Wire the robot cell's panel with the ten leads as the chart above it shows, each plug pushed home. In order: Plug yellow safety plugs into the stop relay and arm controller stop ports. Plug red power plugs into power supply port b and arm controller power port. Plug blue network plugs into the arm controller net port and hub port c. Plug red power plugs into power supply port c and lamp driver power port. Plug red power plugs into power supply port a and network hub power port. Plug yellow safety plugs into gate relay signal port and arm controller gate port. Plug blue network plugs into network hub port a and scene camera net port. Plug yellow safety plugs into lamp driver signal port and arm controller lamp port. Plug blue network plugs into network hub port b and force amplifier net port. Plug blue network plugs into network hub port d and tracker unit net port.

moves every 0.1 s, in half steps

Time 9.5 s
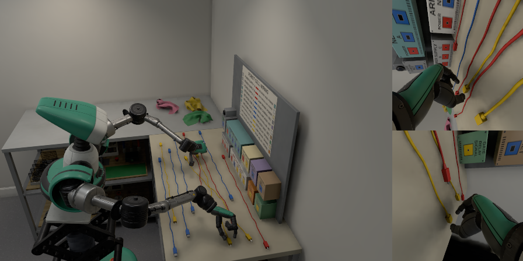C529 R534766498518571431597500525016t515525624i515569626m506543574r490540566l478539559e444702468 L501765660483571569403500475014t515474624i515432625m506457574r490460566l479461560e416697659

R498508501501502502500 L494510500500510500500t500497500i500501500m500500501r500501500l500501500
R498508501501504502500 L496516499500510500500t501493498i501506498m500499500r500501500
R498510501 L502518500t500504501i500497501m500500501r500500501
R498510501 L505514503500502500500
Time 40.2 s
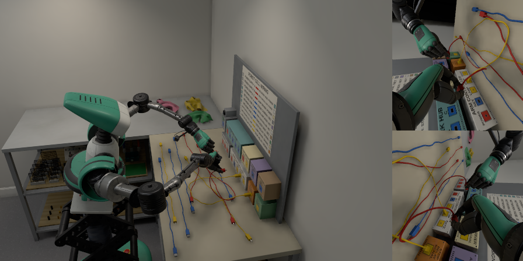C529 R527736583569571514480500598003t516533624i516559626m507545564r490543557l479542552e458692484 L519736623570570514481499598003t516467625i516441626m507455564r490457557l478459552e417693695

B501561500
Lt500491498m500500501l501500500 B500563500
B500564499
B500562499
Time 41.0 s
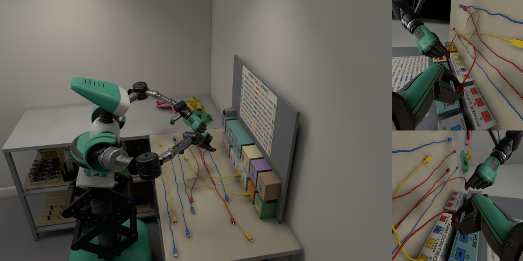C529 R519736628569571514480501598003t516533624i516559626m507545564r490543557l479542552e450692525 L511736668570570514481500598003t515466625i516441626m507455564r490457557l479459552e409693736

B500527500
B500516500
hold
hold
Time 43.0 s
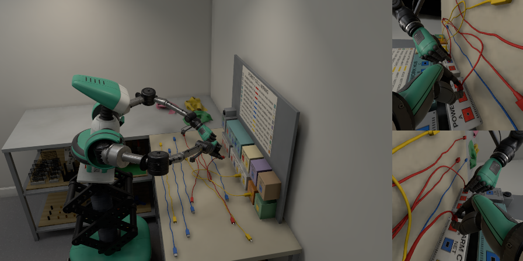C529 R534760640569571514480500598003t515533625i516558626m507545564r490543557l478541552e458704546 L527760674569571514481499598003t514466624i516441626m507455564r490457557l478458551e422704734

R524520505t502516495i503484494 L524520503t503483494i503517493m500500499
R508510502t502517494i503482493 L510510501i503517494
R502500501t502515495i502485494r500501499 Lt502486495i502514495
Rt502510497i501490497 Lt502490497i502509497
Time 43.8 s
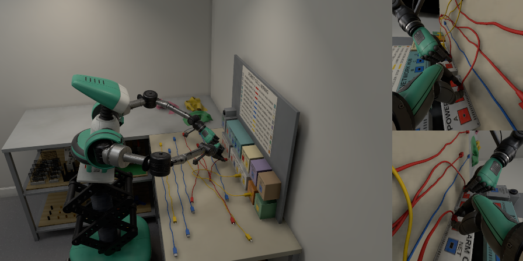C529 R537763641569571514481500598003t516533624i516559627m507545564r490543557l478542551e459707548 L531762674569571514480499598003t515466624i517441626m507455563r490457556l478458551e424707732

hold
L498498501
hold
hold
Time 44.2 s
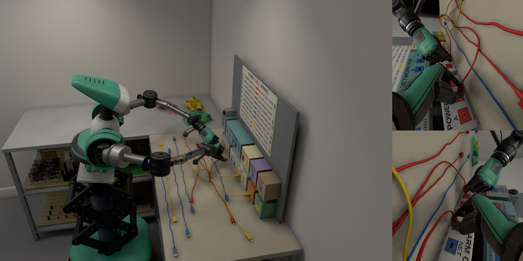C529 R537763641569571514481500598003t516533624i516559627m507545564r490542557l479541552e459707548 L531762674569570514480499598003t515467625i516441626m507455564r490457557l478459552e424707732

hold
L505498506499502502500
L508498509
R499498502 L512498510498502499500
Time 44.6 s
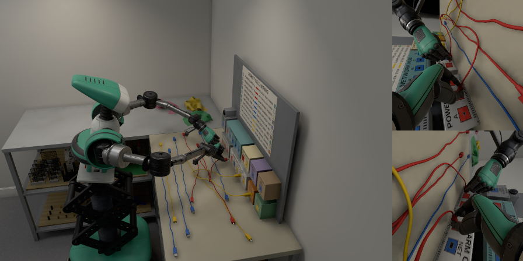C529 R537763641569571514481500598003t516533624i516559627m507545564r490542557l479541552e459707548 L532762675569571513481500598003t515467625i516441626m507455564r490457557l478459552e424709732

L513500506
L513500504500500500500
L512498502
hold
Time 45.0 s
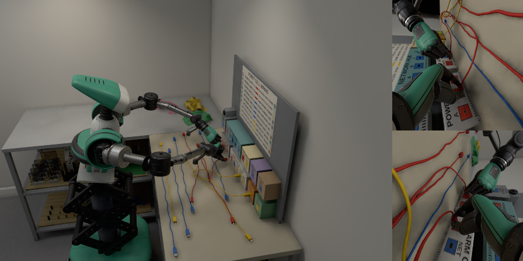C529 R537763641569571514481500598003t516533624i516559627m507545564r490542557l479541552e459706548 L534762676569571513481500598003t515467625i516441626m507455564r490457557l478459552e425710730

hold
hold
hold
L501500502t502487496i502512496m500500501l501500500
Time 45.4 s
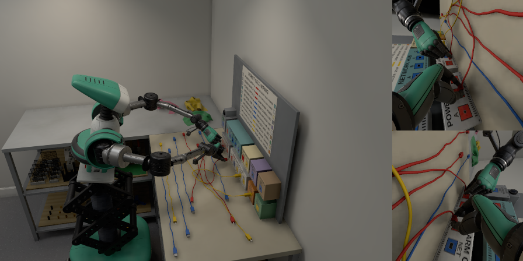C529 R537763641569571514481500598003t516533625i516559627m507545564r490542557l479541552e459706548 L534762676569571513481500598003t515467625i516441626m507455564r490457557l478459552e425710730

L505502504t503482494i503517494
L509502505m499500500r499500499
L510500507t502480493i503519492l500499499
Lt503477491i504523490m500500499
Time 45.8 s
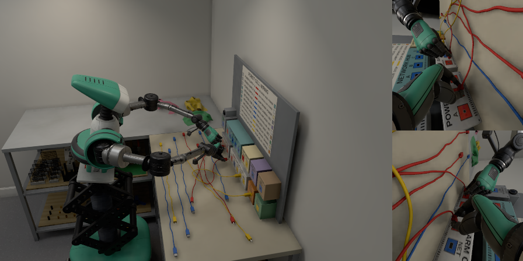C529 R537762641570571514481500598003t516533625i516559627m507545564r490542557l479541552e459706548 L535763676569571513482500598002t515466624i516442626m506455564r490457557l478458552e425711729

R500500500 Lt503474489i505526488m500500499
L505500504t504470487i506529486
Lt504468485i506532484
Lt504465482i507535480
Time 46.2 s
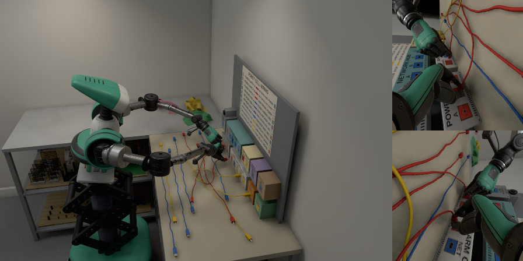C529 R537762641570571514481500598003t516533625i516559627m507545564r490542557l479541552e459706548 L535763676569571513482500598002t515465624i516442626m506455563r489457556l478458551e425711729

L510500507i507535481
L514498510
L517498512t504466483
L517500512
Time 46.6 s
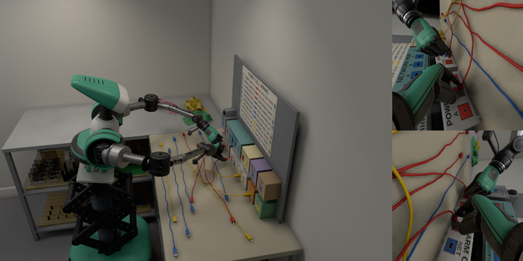C529 R537762641570570514481500598003t516533625i516559627m507545564r490542557l479541552e459706548 L536762677569572512482500598001t516464624i516441626m506455563r489457556l478458551e426712728

L517502512
L517500512
L517500512
L511500512
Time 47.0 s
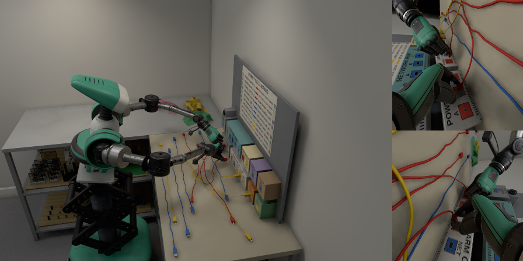C529 R537762641570570514481500598003t516533625i516559627m507545564r490542557l479541552e459706548 L537762677569571512482500598001t516464624i516441626m506455563r489457556l478458551e426713728

L511500512
L512500510
L512500508
L512502508
hold
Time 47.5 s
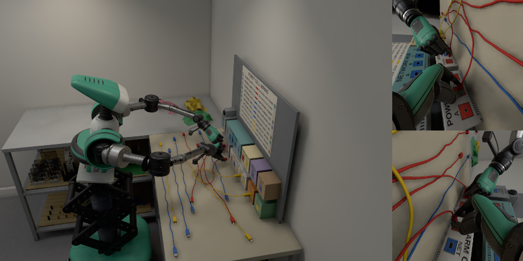C529 R537762641570570514481500598003t516533625i516559627m507545564r490542557l479541552e459706548 L537762677569571512482500598001t516464624i516441626m506455563r489457556l478458551e427712728

L511504512
hold
L513502512
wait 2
L506500508
L499500502
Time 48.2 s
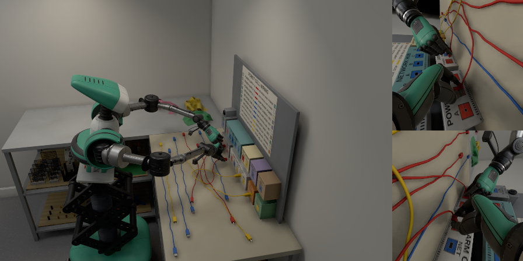C529 R537762641570571514481500598003t516533625i516559627m507545564r490542557l479541552e459706548 L537762677569571513482500598001t516464624i516441626m506455563r489457556l478458551e426712728

L494498500
L490498497e496484507
hold
L492496498i507536479
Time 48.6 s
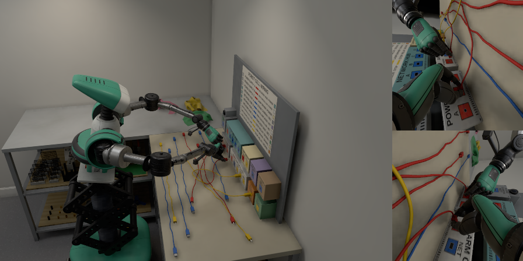C529 R537763642569571514481500598003t516533625i516559627m507545564r490542557l479541552e459707548 L537762677569571513481500598001t514464624i516441626m506455563r489457556l478458551e426710729

hold
hold
R504496499501496498500 L501498498t505474489i505529486
R513496500501494498500 L504498499t502491497i502510497
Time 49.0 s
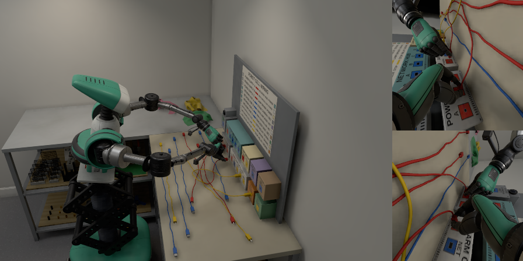C529 R538762641570570515479500598003t516533625i516559627m507545564r490542557l479541552e459707548 L537762677569571513481500598001t514464624i516441626m506455563r489457556l478458551e426710729

R515498500501494498500 L504498499t500501500i500499500
R514498502 Lt499501500i499498500
R514500502 L494494498t499501500i499498500
R511500504 L486488498t499501500i499498500
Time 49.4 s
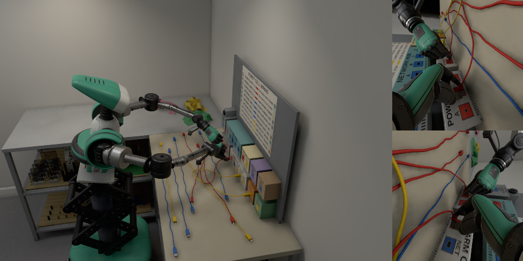C529 R541762642570570516477500597003t516533625i516559627m507545564r490542557l479541552e459710550 L536762676569571513481500598005t513467624i516438626m506455563r489457556l478458551e426710729

R506500502 L478482495t500505499i499495499m500500502r500501501l500501501
L475482494t501510500i499491499m500499504r500502504l500500503
L483486495t501508500i499493499m500501507r500501504l500501504
Lt501505501i500496500m500501503r501502504l501502506
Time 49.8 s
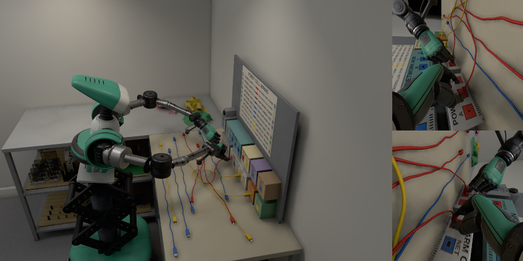C529 R541762642570570516477500597003t516533625i516559627m507545564r490542557l479541552e460711551 L533759675569571513481500598017t514475624i515431625m506455568r490459560l478459555e424707732

Lm500502505r500501505
Lt501500500m500501504r500501505l500500502
Lm500501504r500499503l500500502
R502498499t502513496i502486495m500500501r500500501 L498498501m500500502r500500502
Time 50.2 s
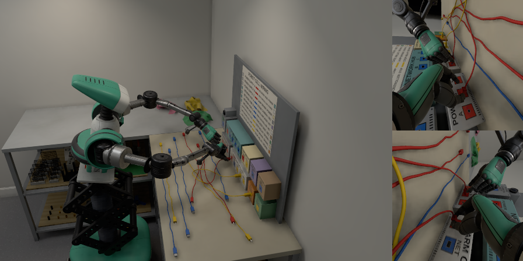C529 R541762642570570516477500597003t516533625i516559627m507545564r490542557l479541552e460711551 L533759676569571513481500598017t515476624i515430626m506457573r490460565l478460558e424707732

R505500497500502500500t502518494i502482493r499500500 Lm500499502r500500501
R509500499i502481493m500500499 Ll501501501
R511500499500504500500t502519494i503482493r500501499l500501499
R511500497500506500500t503522492i504479491
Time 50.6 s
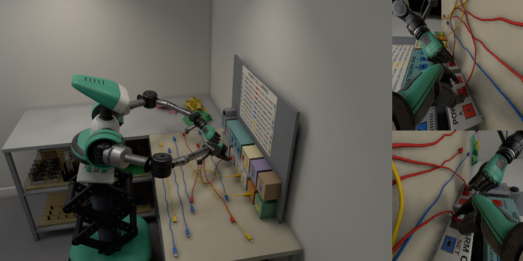C529 R542762642570570515479500598003t516534624i516558626m507545563r490543557l478542551e460711552 L532759676569571513481500598017t515476624i515430626m506456574r490460566l479461560e424707732

Rt503525490i505475489r500501499
Rt503528488i506472487
Rt503532485i506469484
Rt503534483i507466481
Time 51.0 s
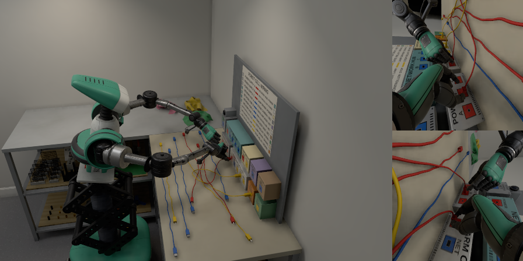C529 R542762642570570514480500598002t517534624i516558626m507545563r490543556l478542551e460710552 L532759676569571513481500598017t515476624i515430626m506456574r490460566l479461560e424707732

R511502497t504536482i508465480
R514504496i507464480
R518504497t503535483
R520502496 L502502499
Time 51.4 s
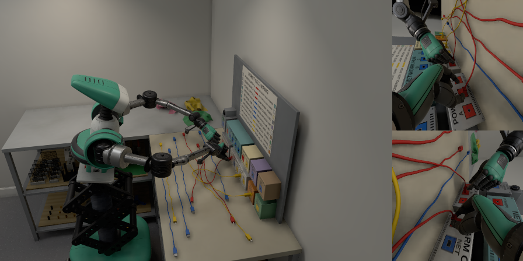C529 R543762642569570515480500598001t517535624i516558626m507545563r490543556l478542551e460711553 L532758676569571513481500598017t515476624i515430626m506456574r490460566l479461560e424707732

R520500496
R520502496
hold
R514502494
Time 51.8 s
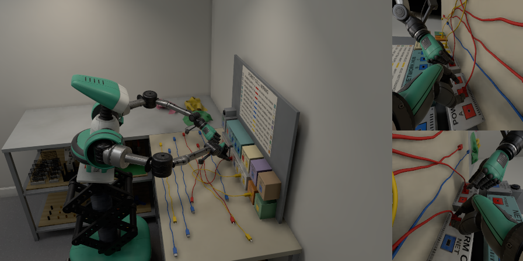C529 R544762643570570515479500598001t517535624i516558626m507545563r490543556l478542551e460712553 L532758676569571513481500598017t515476624i515430626m506456574r490460566l479461560e424707732

hold
R514500494
R514500496
R513502498
hold
R514504496
R514504494
R514502494
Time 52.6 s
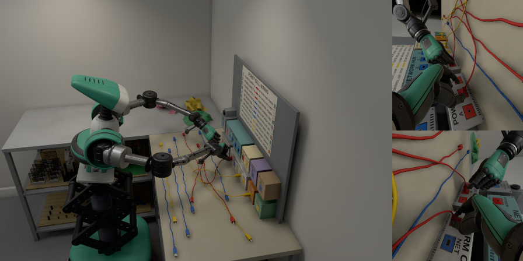C529 R544762643570570515480500598001t517535624i517558626m507545563r490543556l478542551e460712554 L532758676569571513481500598017t515476624i515430626m506456574r490460566l479461560e424707732

hold
hold
R507500496
R499500498
R492498498501500498500e499488491
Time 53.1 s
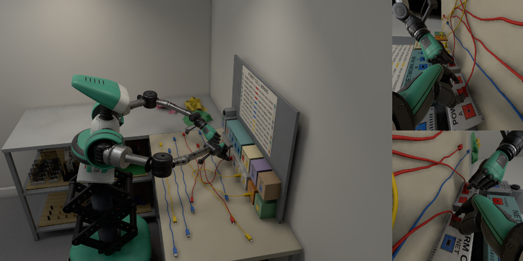C529 R544762642570570514480500598002t516535624i516558626m507545563r490543556l478542551e460711552 L533759676569571513481500598017t515476624i515430626m506456574r490460566l479461560e424707732

R488498498500496500500
hold
hold
R492496500
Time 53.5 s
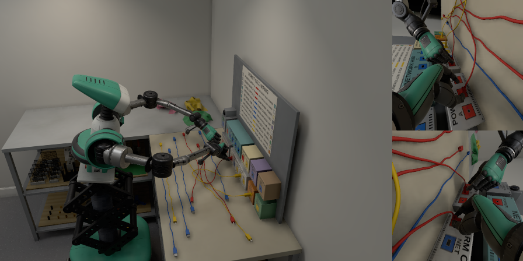C529 R544762642570570515478500598001t514535624i516558626m507545563r490543556l478542551e460711552 L533759676569571513481500598017t515476624i515430626m506456574r490460566l479461560e424707732

hold
Rt504527488i505472486
R498498501500502500500t501510497i501490497
R501498502t500499500i500501500
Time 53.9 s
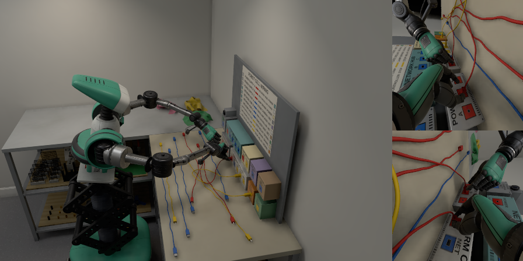C529 R544762642570570515479500598003t514534624i516558626m507545563r490543556l478542551e460710552 L533759676569571513481500598017t515476624i515430626m506456574r490460566l479461560e424707732

R501498502500502500500t500499500i500501500
Rt500499500i500502500
R492496500t500498500i500502500
R480492496498498499500t500495499i499506499m500500502r500499501l500499501 L498498501500498500500
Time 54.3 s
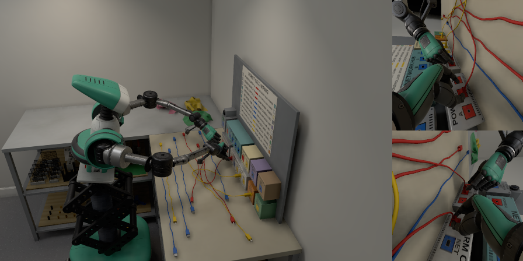C529 R543762642570570514480500598007t514531625i516561626m507545563r490543556l478542551e460710552 L533759676569571513481500598017t515476624i515430626m506456574r490460566l479461560e424707732

R466480489500500500500t500490499i499510499m500499505r500500503l500500503 L487492500500496500500
R455470484500506500500t500492500i499508499m500499504r500499504l500499504 L475484501500492500500
R444464477500516500500t501496501m499499507r500499503l501497504 L457474504500484500500
R442464472499524502500r500497504l501498505e475442457 L445468508500476500500
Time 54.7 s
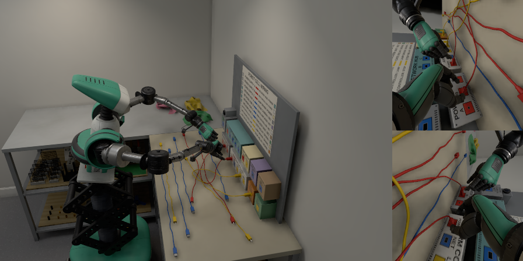C529 R532755637571570507489501599018t515523625i515570625m506543571r490541561l479539556e456698543 L525754677567571521471500596017t515476624i515430626m506456574r490460566l479461560e419698736

R451468470499530502500t501501500m500500502r500498504e477472459 L445470515500468500500
R466474469499536502500t500501500m500500502r500499505e483496468 L454476520499464502500e473480521
R481480467502538501500m500500502r500500502l500500502e487506475 L467478527499462502500
R488480465502540501500r500500502 L472480531500460500500
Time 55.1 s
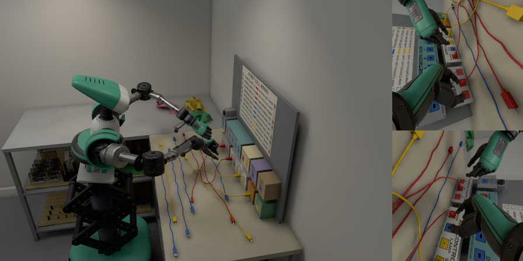C529 R527751631571570492512500599018t515524625i515570625m506543572r490540565l478539559e453698538 L517750682560571536450499586017t515476624i515430626m506456574r490460566l479461560e415696739

R489484461500540500500m500500502 L474482536500460500500
R491486460500538500500 L476486539500462500500
R496488459500538500500 L479486542500462500500
R500490458500538500500m500501501 L483490541500462500500
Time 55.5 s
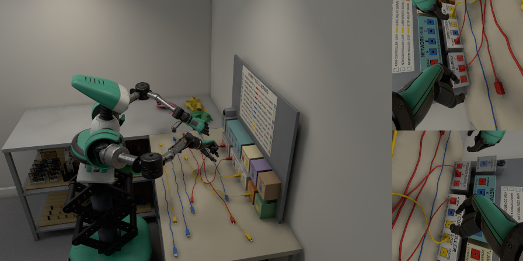C529 R525748621566570473539499592017t515524625i515570625m506543574r490540566l478539560e452699535 L512747691549571551428500569017t515476624i515430626m506456574r490460566l479461560e412697742

R503492457499538502500 L487492544500460500500
R505494457499538502500 L486496546500460500500
R507496458500538500500e506492508 L488498546500462500500e501494496
R507498458500538500500 L492498548502462501500
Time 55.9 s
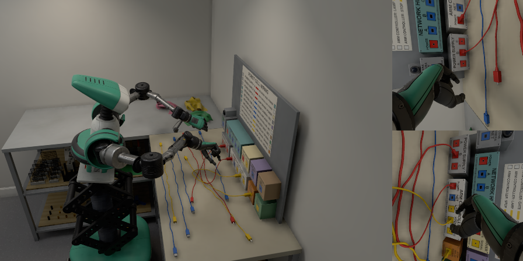C529 R526747612556571457562499578018t515524625i515570625m507544574r490540566l478539560e452699535 L509747701533571562412501547017t515476624i515430626m506456574r490460566l479461560e411697742

R509500457498538499500 L494500548502462501500
R511504457498538501500 L494502548500462500500
R513508458499538502500 L496508547499462502500
R514508460500538500500 L498510547499462502500
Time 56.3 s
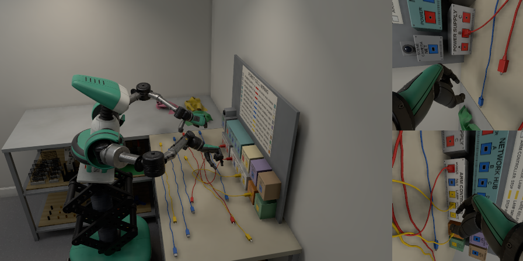C529 R528748602541571443581500558018t515524625i515570625m507544574r490540566l478539560e453699538 L507748711514571568402500521017t515476624i515430626m506456574r490460566l479461560e413697741

R515512459500538500500 L498514547502462501500
R515518458500536500500 L497518549502462501500e517502486
R517526459500536500500 L499524550500462500500e520502483
R516532461500536500500 L502530549500464500500
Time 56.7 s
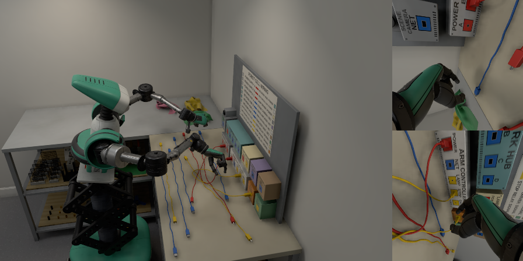C529 R531752593525571434594500535018t515524625i515570625m507544574r490540566l478539560e456701542 L506752722495571570400500493017t515476624i515430626m506456574r490460566l479461560e417698738

R515540465499530502500 L501542544500472500500
R513548471498522501500e509514517 L500552540502478501500
R509548478498514499500 L501550532502486501500
R505542485 L500544521
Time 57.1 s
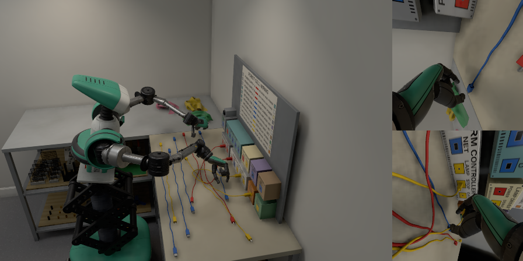C529 R533762587515571431598500521018t515524625i515570625m507544574r490540566l478539560e458704545 L506762730485571569402499479017t515476624i515430626m506456574r490460566l479461560e420702736

R503528490 L498530512
R502514494 L498514506
L499504502
hold
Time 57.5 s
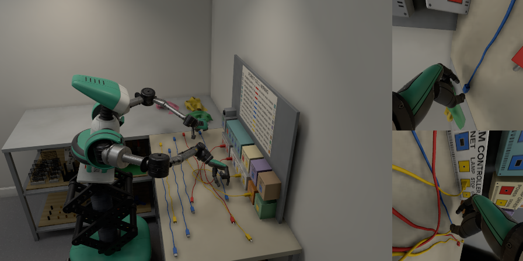C529 R533765586515571431598500521018t515524625i515570625m507544574r490540566l478539560e458706545 L506765731485571569402500479017t515476624i515430626m506456574r490460566l479461560e420704736

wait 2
L498500499
L498504499500498500500
L496512499
L497518497501496498500
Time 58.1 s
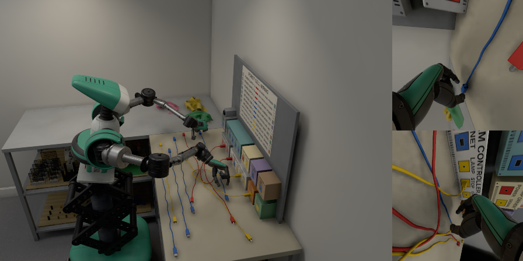C529 R533765586515571431598500521018t515524625i515570625m507544574r490540566l478539560e458706545 L505767731484571569402500478017t515476624i515430626m506456574r490460566l479461560e420705736

L497522497
L498520499
L500514500
L500506500
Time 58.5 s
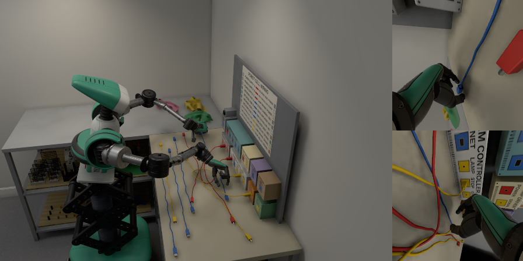C529 R533765586515571431598500521018t515524625i515570625m507544574r490540566l478539560e458706545 L505770730484571569403501477017t514476624i515431625m506456574r490460566l479461560e421707735

hold
L500506500
hold
Lt502500501
Lt502498501i501503500
L500502500t501496500i500505500
L499500502t501494500
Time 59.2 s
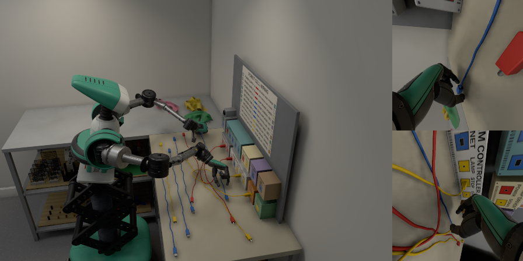C529 R533765586515571431598500521018t515524625i515570625m507544574r490540566l478539560e458706545 L505770730484571569403501477016t514475625i515431626m506456574r490460566l479461560e421707735

Lt501493500i500506500
Li501506500
L498500499t501495500i501506500
Lt501494500i501507500
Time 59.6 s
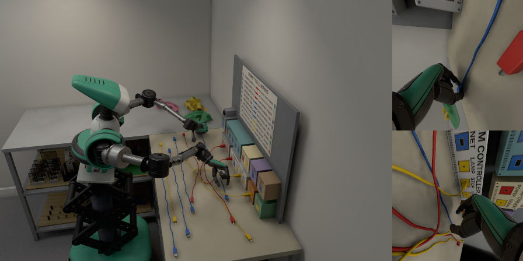C529 R533765586515571431598500521018t515524625i515570625m507544574r490540566l478539560e458706545 L505770730484571569403501477007t514469625i515437626m506456574r490460566l479461560e421707735

Lt501494500i501507500
Lt501497500i501508500
Lt501495498i501508497l500500499
Lt501489496i502512495m500500497r500500497l500500498
